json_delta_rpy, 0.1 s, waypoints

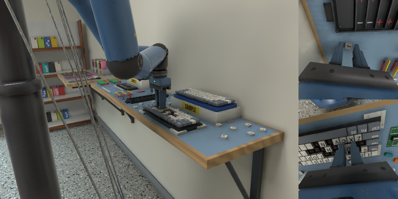R 386 73 46, 0 0 -100, 0 100 0, 18. L 547 432 28, -1 0 -100, -97 24 0, 28. Base. Camera -61 -722 319, 43 87 -26, 89 -45 -6

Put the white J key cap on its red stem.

{"right": {"position": {"x": -0.7, "y": -0.3, "z": -4.3}, "rotation": {"roll": 0.2, "pitch": 0.4, "yaw": 0.0}, "grip": 0.15}, "left": {"position": {"x": -0.6, "y": 0.4, "z": -12.4}, "rotation": {"roll": 0.2, "pitch": -0.2, "yaw": -0.2}}, "base": {"forward": -0.6, "left": 0.2, "turn_left": 0.0}}
